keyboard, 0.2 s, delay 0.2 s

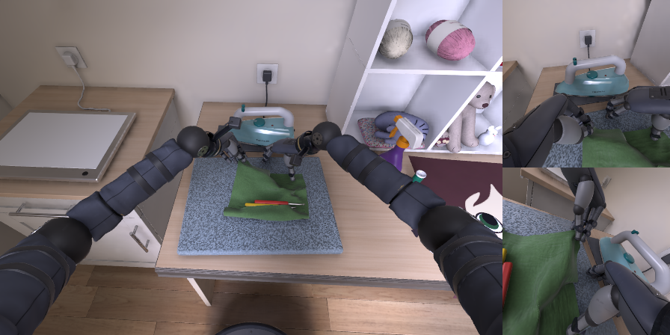R 89 601 500, -6 100 -2, -76 -3 65, 96, tips 16 -11 124, 21 104 125, 4 104 125, -12 105 121, -28 103 103. L -26 547 497, 54 84 -2, 10 -9 -99, 0, tips 14 -43 125, 20 -52 126, 4 -49 126, -13 -47 122, -28 -49 109. Base. Head 0 50. Camera 1378, 0 77 64, 100 0 0

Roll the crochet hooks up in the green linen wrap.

R> d3 e1 x1
